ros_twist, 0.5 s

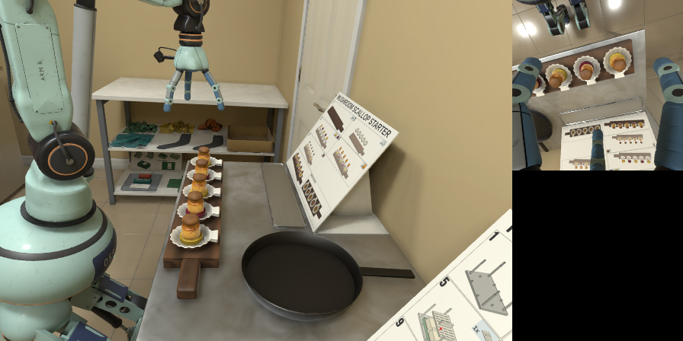R 242 174 242, 1 1 -100, 66 75 1, 142, tips 0 -82 146, 71 41 147, -71 41 146. Base. Camera 385 -740 466, 5 91 -42, 100 -2 7

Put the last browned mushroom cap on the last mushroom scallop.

twist: {linear: {x: -0.047, y: -0.111, z: 0.003}, angular: {x: -0.01, y: 0.00, z: 0.28}}
gripper: {position: 0.142}
thumb: {thumb_x: 0.000, thumb_y: 0.000, thumb_z: 0.000}
index: {index_x: 0.000, index_y: 0.000, index_z: 0.000}
middle: {middle_x: 0.000, middle_y: 0.000, middle_z: 0.000}
cmd_vel: {linear: {x: 0.000, y: 0.000}, angular: {z: 0.000}}
